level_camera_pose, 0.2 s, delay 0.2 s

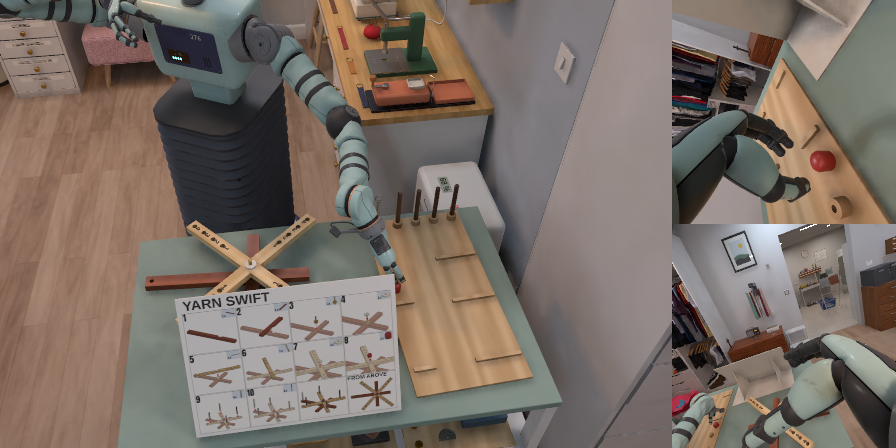R -435 687 1285, 85 42 -31, -33 -4 -94, 81, tips 13 -10 103, 18 89 104, 3 90 105. L 129 1111 927, 37 91 17, -39 -1 92, 36, tips 13 -15 105, 20 -64 106, 5 -64 105. Base. Camera 1185, 0 72 70, 100 1 0
R391672571585542469467496406081t500500500i500500500m500500500 L532778482537591517461499592036t500500500i500500500m500500500 B500500500

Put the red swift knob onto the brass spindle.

L534779482537591516461499592037
